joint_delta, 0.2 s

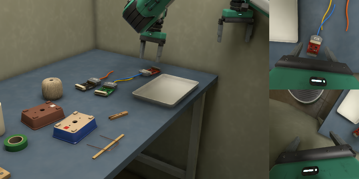R joints 23 -6 -38 94 10 -116 42, 500 31 190, 0 0 -100, 0 100 0, 110. L joints 33 31 -38 70 38 -97 -25, 596 368 81, -16 14 -98, 69 72 -1, 80. Torso joints 858. Camera -671 555 493, 91 -9 -41, -9 -100 2

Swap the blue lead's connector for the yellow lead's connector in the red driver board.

R500499499501499499501500 L537458467426477527453500
